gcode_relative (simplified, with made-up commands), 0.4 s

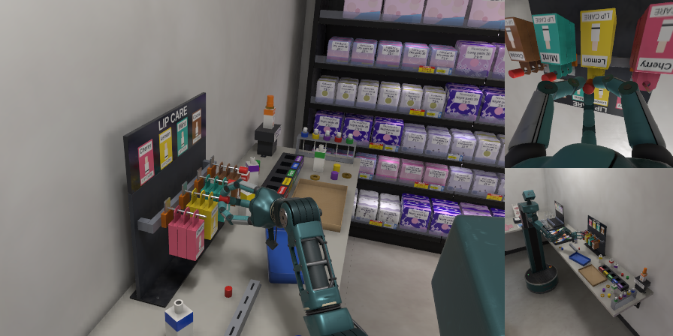R 584 458 231, 31 94 -15, -81 34 48, 14, tips 0 -15 152, 14 8 152, -13 8 152. Base. Camera -241 182 708, 88 23 -41, 28 -96 5

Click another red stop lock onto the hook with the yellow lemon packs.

G91 G1 X-0.2 Y10.0 Z0.1 A0.0 B0.0 C0.0 S0.0
